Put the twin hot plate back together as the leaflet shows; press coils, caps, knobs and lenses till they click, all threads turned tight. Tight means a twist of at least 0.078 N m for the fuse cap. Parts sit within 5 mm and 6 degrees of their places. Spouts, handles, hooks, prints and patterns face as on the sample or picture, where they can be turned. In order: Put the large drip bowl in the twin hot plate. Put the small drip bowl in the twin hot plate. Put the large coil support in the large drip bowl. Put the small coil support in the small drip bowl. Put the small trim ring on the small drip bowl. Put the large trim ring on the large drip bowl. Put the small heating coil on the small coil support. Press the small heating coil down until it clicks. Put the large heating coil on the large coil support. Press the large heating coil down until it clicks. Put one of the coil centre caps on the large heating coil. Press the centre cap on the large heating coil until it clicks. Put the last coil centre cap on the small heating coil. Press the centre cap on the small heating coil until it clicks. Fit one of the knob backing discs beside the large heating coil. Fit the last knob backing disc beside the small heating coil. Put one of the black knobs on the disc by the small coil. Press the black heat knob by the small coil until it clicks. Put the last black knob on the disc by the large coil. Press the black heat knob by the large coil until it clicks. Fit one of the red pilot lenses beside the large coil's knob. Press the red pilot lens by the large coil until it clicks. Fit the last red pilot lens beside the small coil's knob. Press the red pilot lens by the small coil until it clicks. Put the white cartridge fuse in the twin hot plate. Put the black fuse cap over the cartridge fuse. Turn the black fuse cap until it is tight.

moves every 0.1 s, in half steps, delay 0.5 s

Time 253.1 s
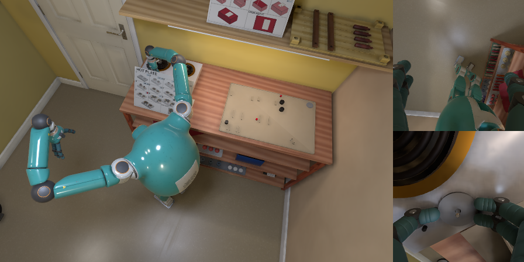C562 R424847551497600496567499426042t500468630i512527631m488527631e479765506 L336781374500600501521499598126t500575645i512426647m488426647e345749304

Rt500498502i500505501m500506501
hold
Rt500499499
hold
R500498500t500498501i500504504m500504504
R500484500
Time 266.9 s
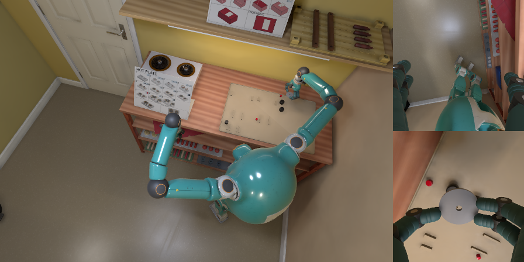C562 R672832499500600500534500406042t500469630i512529631m488527631e696758430 L479781378500600501553499585126t500575645i512426647m488426647e465749309

R380500507499506502500e425494538
R381500506500506500500e417494536
R381500506500504500500e414498534
R380498507502504501500
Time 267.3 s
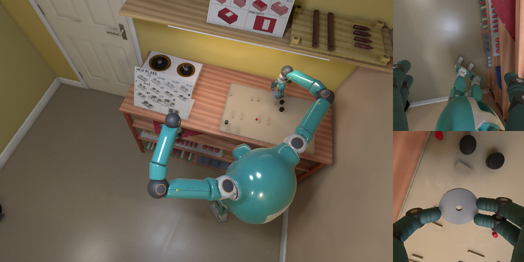C562 R646832501500600499530499405042t500469630i512529631m488527631e685756439 L479781378500600501553499585126t500575645i512426647m488426647e465749308

R381504506500504500500
R386496506502504501500
R393500505
R407502504500502500500
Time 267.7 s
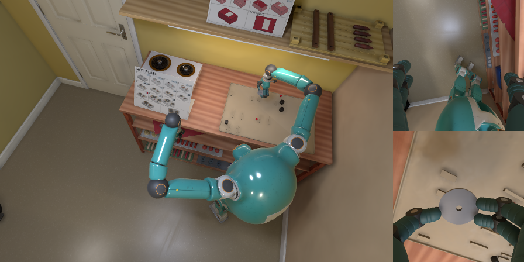C562 R620832501499600498526498404042t500469630i512529631m488527631e669755448 L479781378500600500553499585126t500575645i512426647m488426647e465749309

R424502505500502500500
R442500504
R462498501
R481500501
